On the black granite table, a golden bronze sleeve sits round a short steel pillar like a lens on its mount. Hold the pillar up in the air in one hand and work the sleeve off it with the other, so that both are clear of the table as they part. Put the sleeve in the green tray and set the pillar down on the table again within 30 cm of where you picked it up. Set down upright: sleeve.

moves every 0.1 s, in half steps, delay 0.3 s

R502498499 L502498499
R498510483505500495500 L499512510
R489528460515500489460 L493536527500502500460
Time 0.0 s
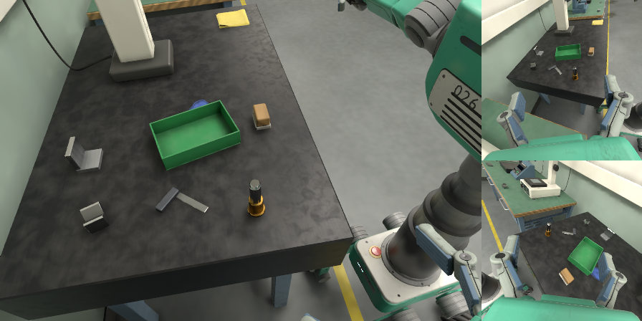C551 R529580416449541425417498556116e590614510 L521577272452543577584497554116e626558202

R476544438522498485460 L487560542500504502460
R466554423527498484460 L483574551500504502460
R461554416526498486500 L484578556500504500471
R462554414526498488460 L485576558500504500500
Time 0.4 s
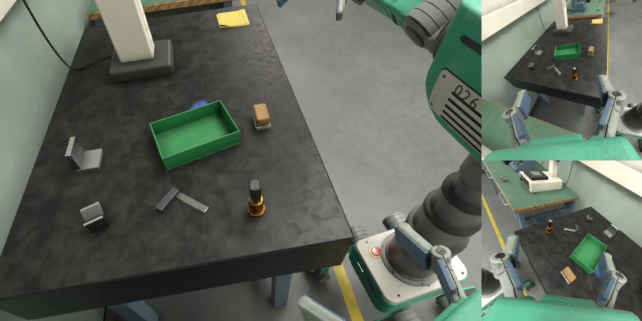C551 R527584411451549428417499556116e587609510 L520582276453543577585497553092e624558202

R463554416523498489466 L486576556500504502500e442530508
R465556417519500490500 L486578556500506502500
R469560418516502494500 L484580554
R475564419514504495500 L484578554500504502500
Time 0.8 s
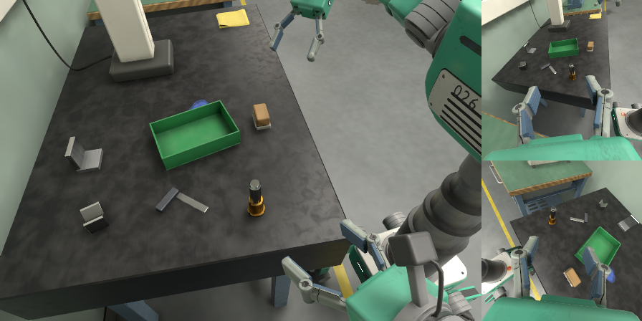C551 R518597393459567438416498554069e568588504 L516600289456544578586498550075e614561204

R483570421510504494500 L486578554500504502500
R492576426505504495500e427484422 L487580552500504502500
R495580431503504497500 L487582552500504502500
R494580433501504496500 L485582550500504502500
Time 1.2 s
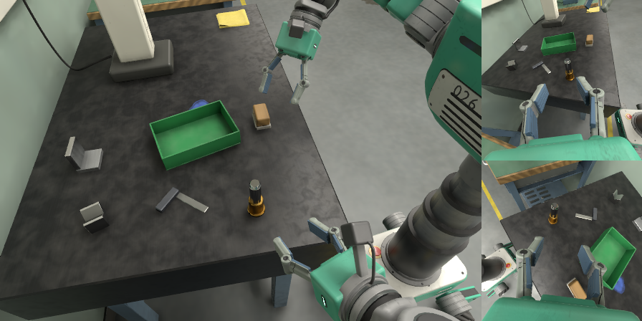C551 R511611375463577448416497554061e549573489 L512617301458544580588499547051e601569207

R490578435501506496500 L488578547500504500500
R483574438500508498500 L490576539500504500500
R480560448498508500500 L493566529500504502500
R481548460498506500500 L498554518
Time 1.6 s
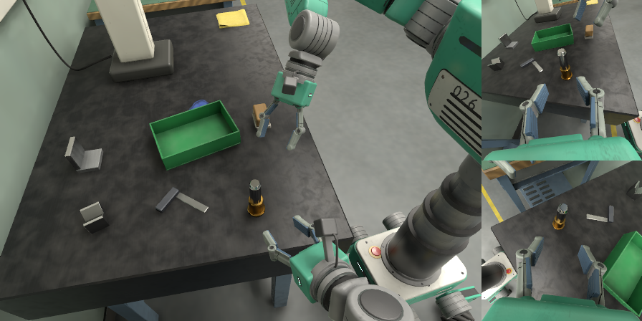C551 R508629360465580451418499557061e534570472 L508636312461544581590499544051e588580213

R487530476498504500500 L501534511
R497510489 L503512505
hold
hold
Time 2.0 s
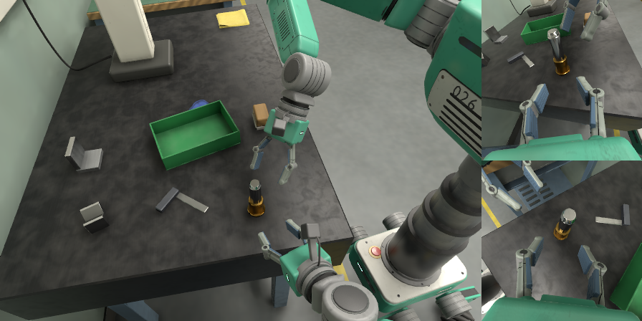C551 R504642350464580452421500561061e524574458 L507650318463544582591500542051e581592217

hold
hold
L502496499
R504494501 L504494499
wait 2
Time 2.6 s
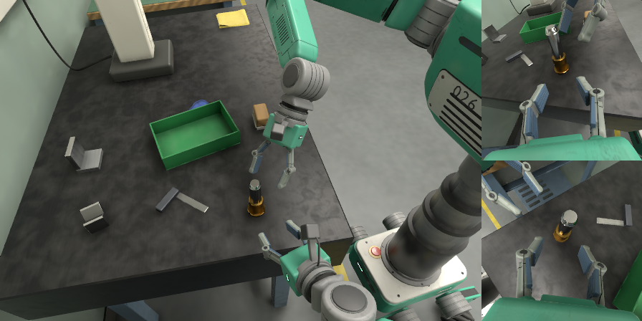C551 R503643349463580452421500561060e523575457 L507651318462543582591500542051e580593217

L502496500
hold
R499502498 L500498502500504500500
R489520487502496500500 L490508506500512500500e487528511
R479540476502492500500 L481516510500522500500
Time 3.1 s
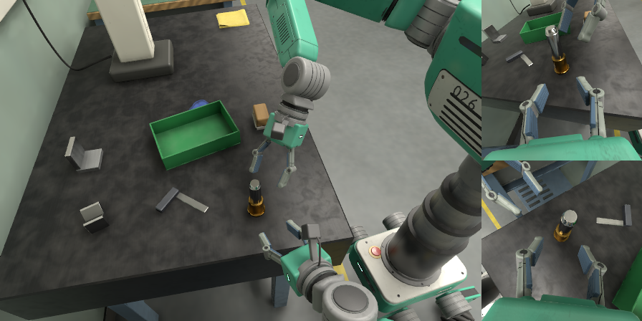C551 R504643350463580452421500561060e523575457 L507650318462544582591500542051e581593217

R477550469500494500500 L474520512498528500500
R479546470 L474518514498528500500e468544537
R487536478500498502500e484532473 L480516514500522500500e470542536
R493522486 L487512509500516500500
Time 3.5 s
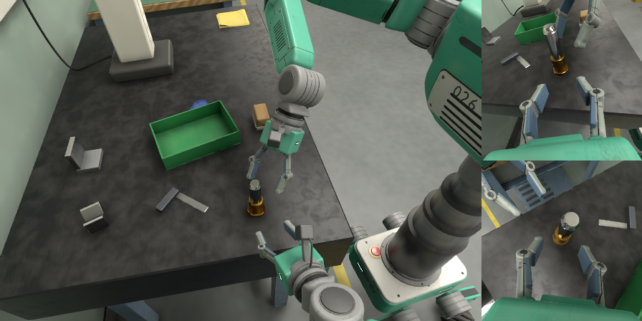C551 R501648347465580452419500559060e521577454 L505652320470544585594500534051e578597219

R498510493 L495504505
L501498502
hold
hold
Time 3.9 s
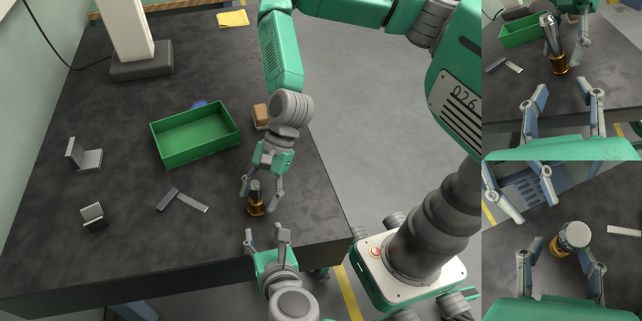C551 R497656342465580451418499557061e518583448 L500656322484544588598499518051e572604226

R502496500500500500460
R502496500500500500460
R502496499500500500460
hold
R502498499500500500460
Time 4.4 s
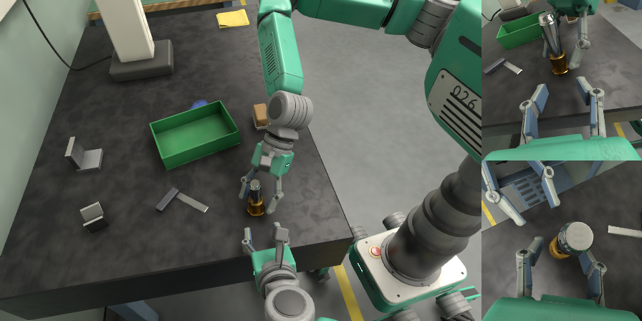C551 R497657342465580451418499557061e518584448 L499657323485544588599500516051e572604227

R502498500500500500462
hold
hold
hold
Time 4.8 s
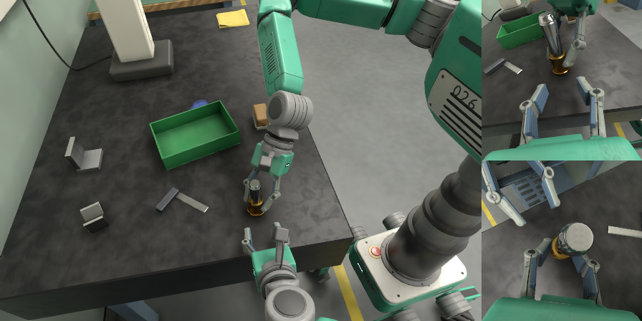C551 R497656342465580451418500557034e518583448 L499657322485544588599500516051e572604227

hold
R502490500 L500500506
R502482500 L499504514
R502476499 L498506524
R504472499 L498504531
R504470501 L498504539
R504470501 L496502542
R504474499 L496500542
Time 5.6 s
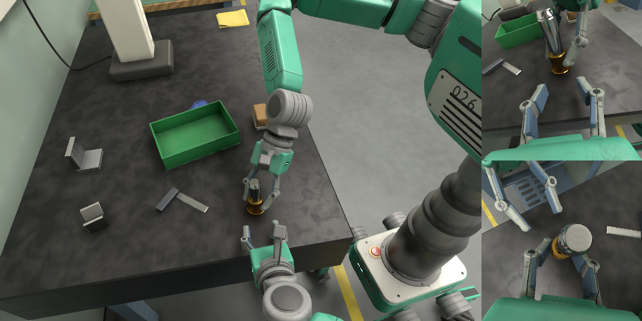C551 R497655342466580451418500557034e518582448 L499658325485544588599500516051e571605229

R502476499 L496498540
R502476499 L497496530
R504476499 L499496518
R504482499
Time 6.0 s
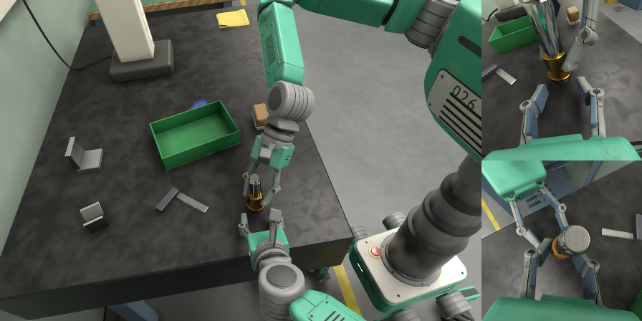C551 R497650342465580451418500557034e519579448 L497659334486544588599499516051e567606235

L504496501
L502496499
hold
hold
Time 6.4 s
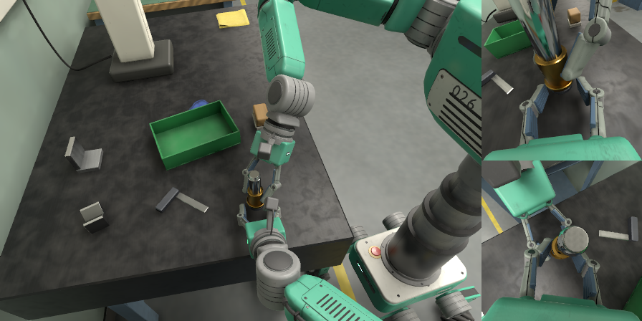C551 R497647342466580451418500557034e519577449 L497659339486544588599500516051e565605238

hold
hold
R504492499 L505496497
hold
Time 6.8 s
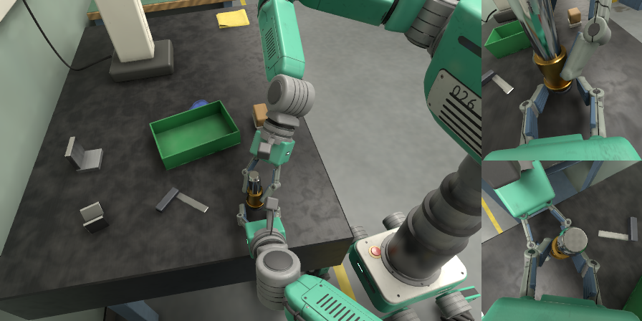C551 R497647342465580451418500557034e520577449 L496659339485544588599500516051e565605238

hold
R504494499
R504494499
hold
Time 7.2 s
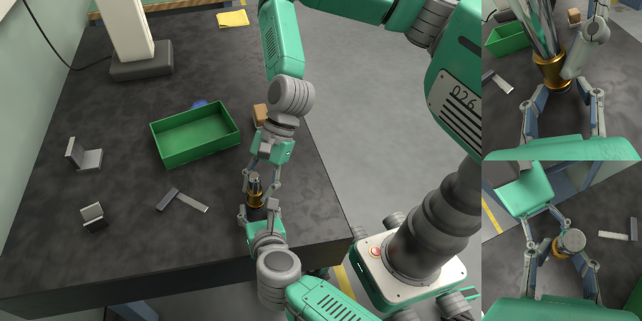C551 R497647342465580451418500557034e520577449 L497659339485544588599500516051e565605238

hold
hold
hold
hold
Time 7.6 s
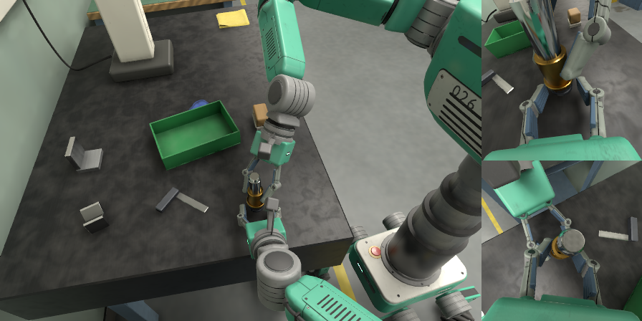C551 R497647342465580451418500557034e519577449 L497659339485544588599500516051e565605238

hold
hold
hold
hold
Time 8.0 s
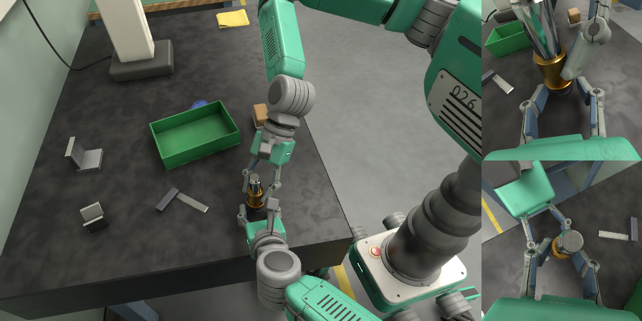C551 R497647342465580451418500557034e519577449 L497659339485544588599500516051e565605238

hold
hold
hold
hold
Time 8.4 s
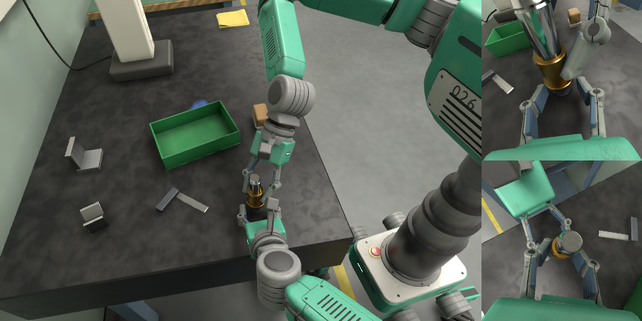C551 R497647342465580451418500557034e519577449 L497659339485544588599500516051e565605238

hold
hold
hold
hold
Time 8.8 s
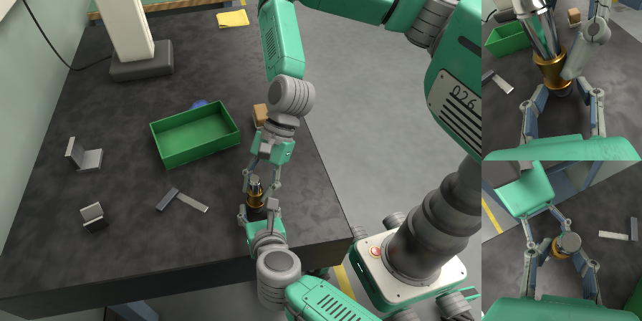C551 R497647342465580451418500557034e519577449 L497659339485544588599500516051e565605238

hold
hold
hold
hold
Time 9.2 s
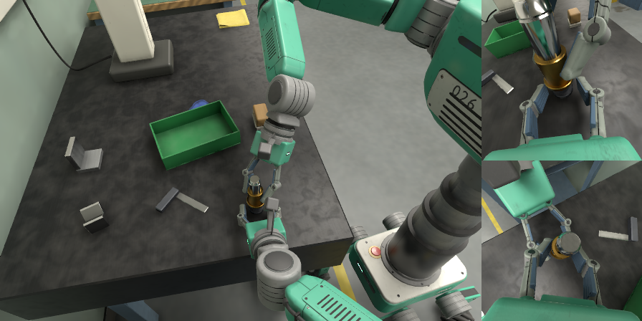C551 R497647342465580451418500557034e519577449 L497659339485544588599500516051e565605238

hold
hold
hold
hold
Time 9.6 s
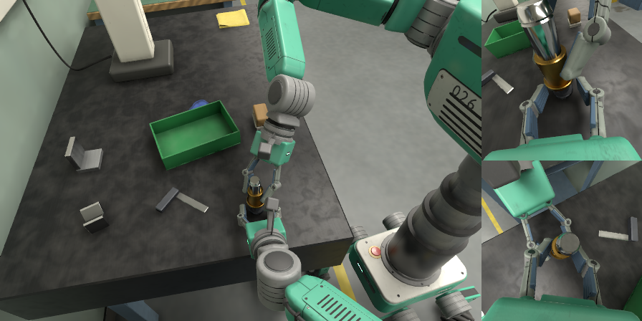C551 R497647342465580451418500557034e519577449 L497659339485544588599500516051e565605238

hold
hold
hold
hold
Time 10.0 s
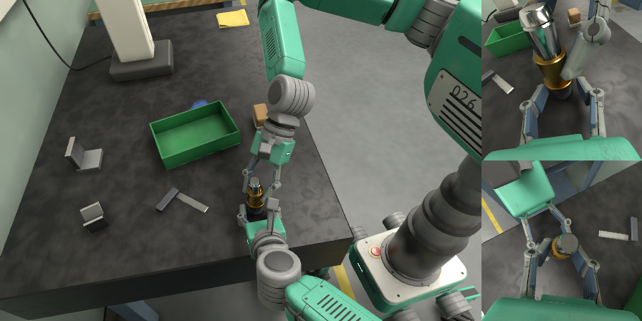C551 R497647342465580451418500557034e519577449 L497659339485544588599500516051e565605238

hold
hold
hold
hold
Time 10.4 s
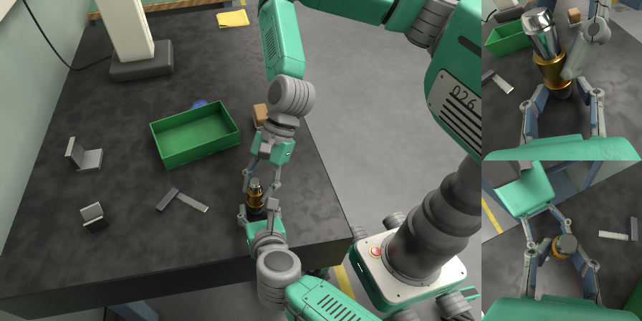C551 R497647342465580451418500557034e519577449 L497659339485544588599500516051e565605238

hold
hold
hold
L504496499502500500460
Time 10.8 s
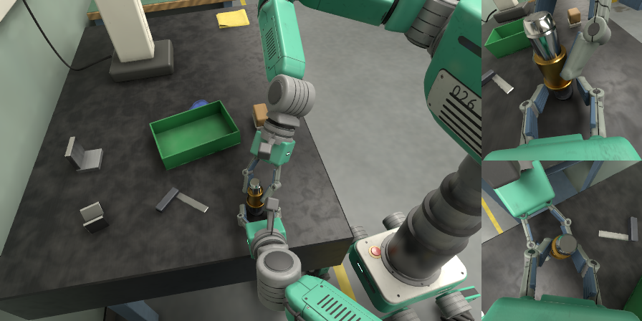C551 R497647342465580451418500557034e519577449 L497659339485544588599500516051e565605238

L504496499502500500460
L502496499500500500460
L502496500
hold
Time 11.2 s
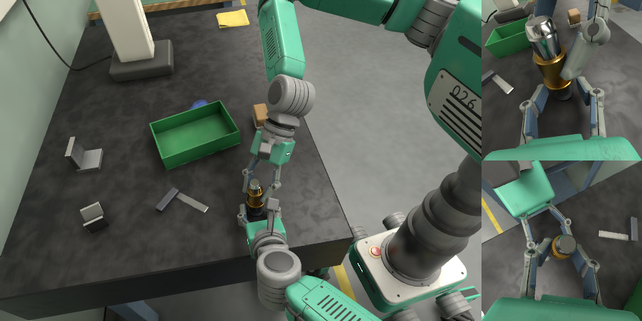C551 R497647342465580451418500557034e519577449 L497659339485544589599499517051e565606238

L504496499500500502465
hold
hold
hold
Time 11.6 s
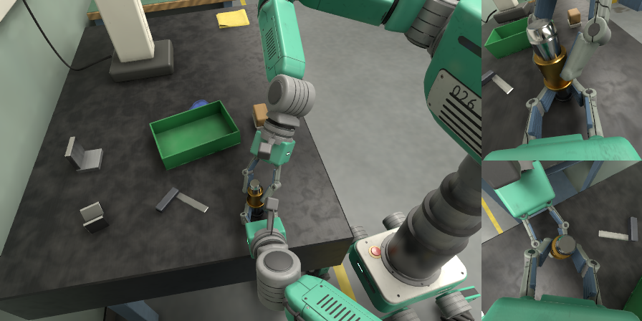C551 R497647342465580451418500557034e519577449 L497659339485544589599500516025e565606238

hold
R504482499500502500500 L502486499
R504468499500504500500 L502470499e500494498
R504446499 L504450499
R504432499 L504434501
R504416499 L502422500
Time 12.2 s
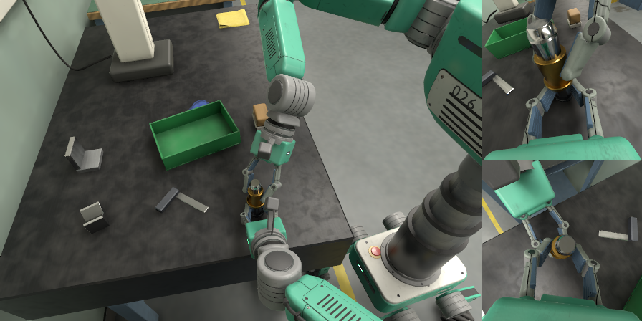C551 R497647342466580451418500557034e520577449 L497659339485544588599500516025e565605238

R504412499 L504422501
R505414497e513470505 L504430499
R505420497 L502442499
R502432499 L502458500
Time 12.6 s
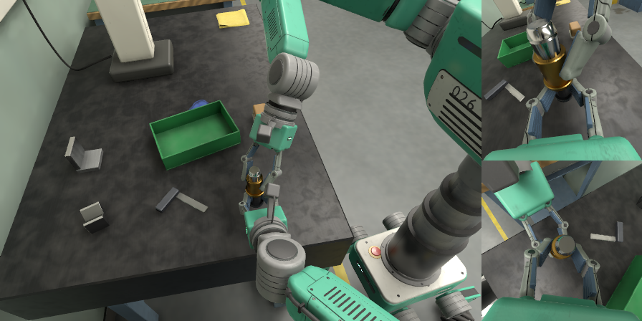C551 R497634342465580452419500559034e522569450 L497646339485544588599500517025e565597236

R502442499 L502472500
R504450499 L504484499
R505450497 L502492499
R505450497 L502496499
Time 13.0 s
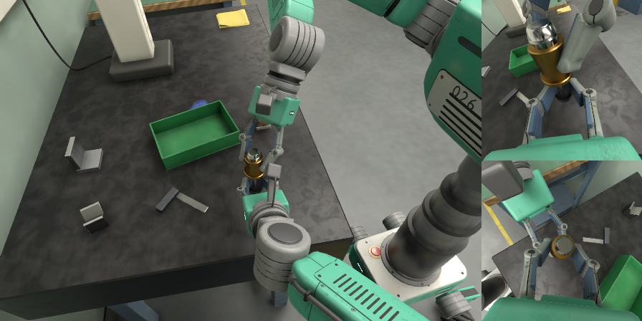C551 R497618342465580452419500559034e525563451 L497634339485544589599500517025e566588236

R504448499
R504446499
R504446499
R504448499
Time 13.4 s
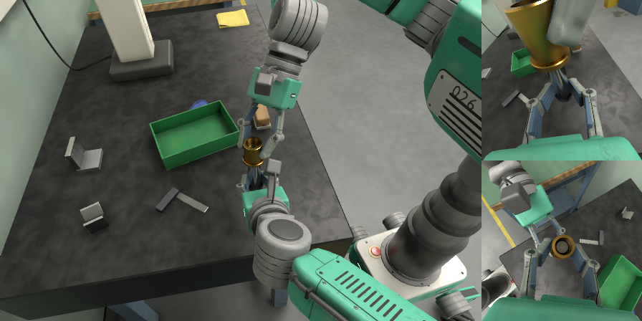C551 R497609341465580452419500559034e527559451 L497632339485544589599500516025e567587236

R505456497 L504508499
hold
R506482501
R504504501 L502488500
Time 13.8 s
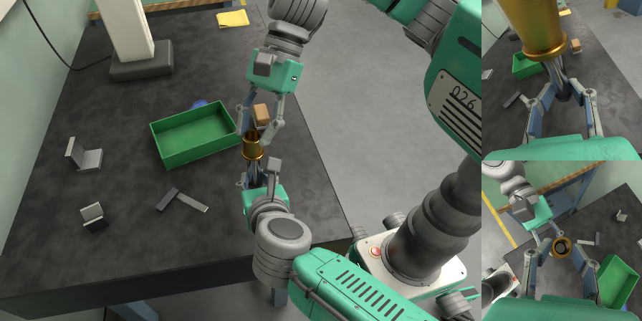C551 R497600341465581452419500558034e529555451 L497630339485543589599501516025e567586235

hold
L503490497
R504498499 L503492497
R504496499500500500540 L504496499500500500500
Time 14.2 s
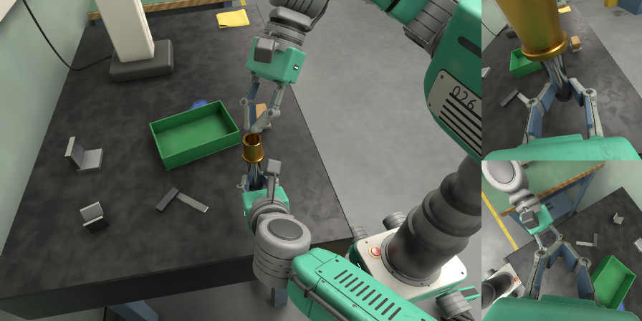C551 R497597341465580451419500559000e530554452 L497632339485545588599500516025e566587236

R504496499500500500540
R502496499500500500540
R502496499500500500540
R504496499500500500536
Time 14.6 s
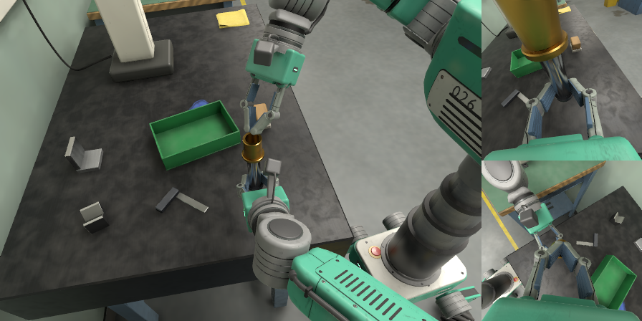C551 R497597341465580451419500559000e529555451 L497632339485545588599500516025e566586236

hold
hold
hold
R502506499
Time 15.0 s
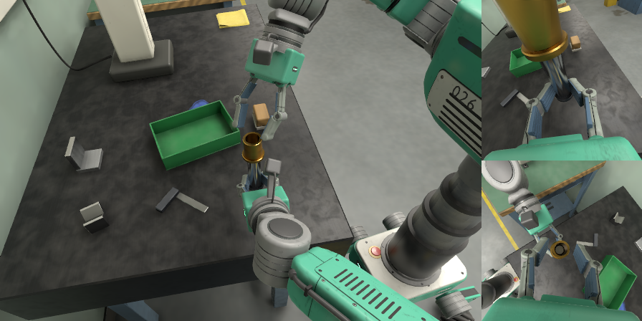C551 R497597341465580451419500559051e529555451 L497632339485545588599500516025e566586236

R504524499
R504538501500498502500
R503540503
R503536503500498500500
R504526501
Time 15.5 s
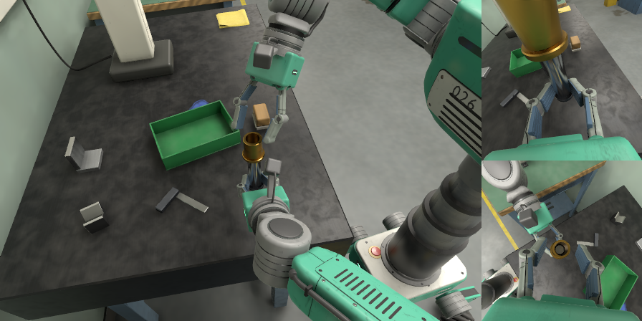C551 R497600341465580451419500559052e529555452 L497632339485545588599500516025e566586236

R504516499
hold
hold
R504496499500500500460
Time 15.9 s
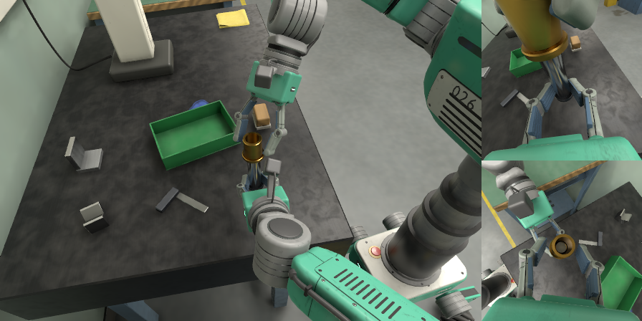C551 R497608342465580450418500557052e528559453 L497632339485545588599500516025e566586236

R502496499500500500460
R502496499500500500460
hold
hold
R504496499502500500463
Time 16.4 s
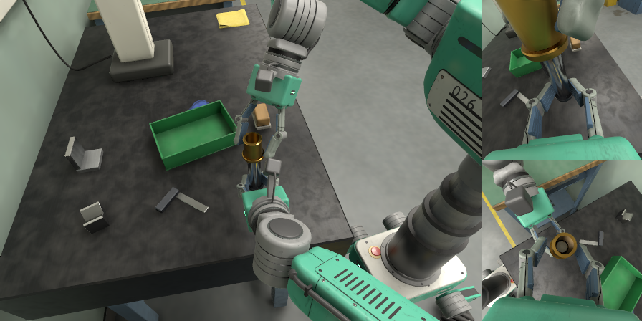C551 R497609342465580450418500557052e528559453 L497632339485545588599500516025e566586236

hold
hold
R504498499
hold
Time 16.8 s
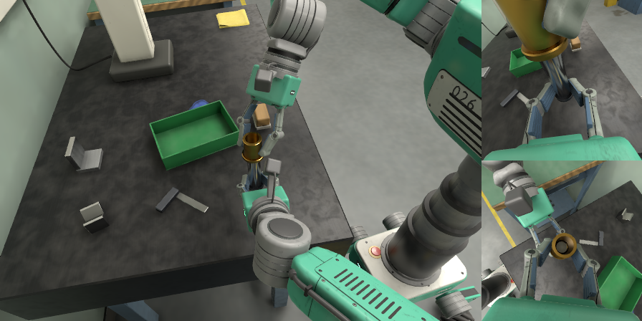C551 R497609342466580451418500557034e528559452 L497632339485545588599500516025e566586236

hold
R504496499500494500500
R502494499500490500500
R502492499500492500500
R504488499
R504484499
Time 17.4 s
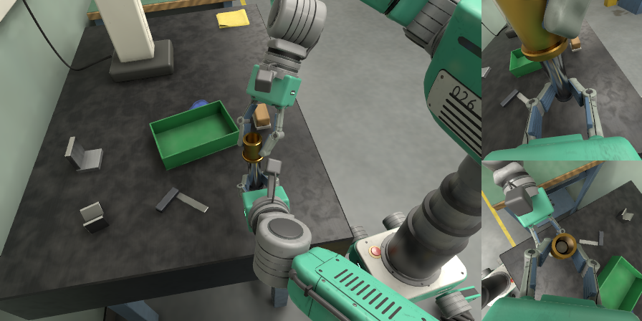C551 R497609342466580450417500556034e528559453 L497632339485545588599500516025e566586236

R504482499
R504480499
R504478499
R504476499
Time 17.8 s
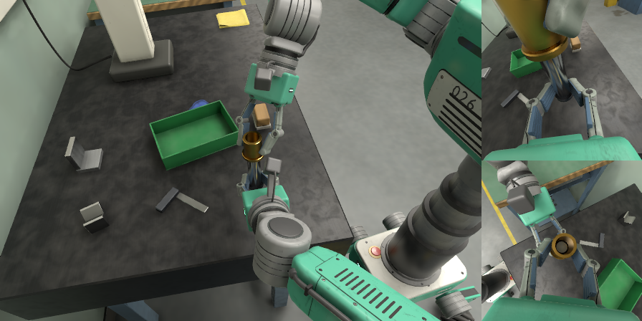C551 R497608342468580449415500553034e528560453 L497632339485545588599500516025e566586236

R504470499
R504468499
R504468499
R504476501
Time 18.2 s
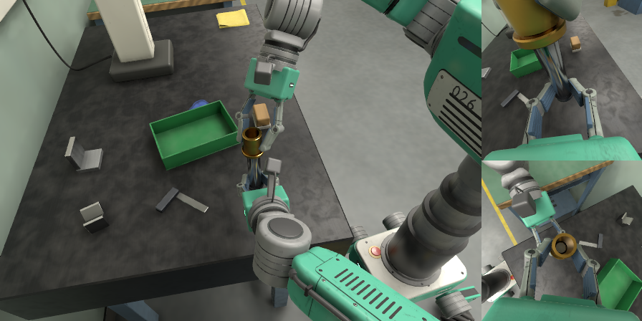C551 R497605342468580449415500553034e528559453 L497632339485545588599500516025e566586236

R504480501
R504488499
hold
hold
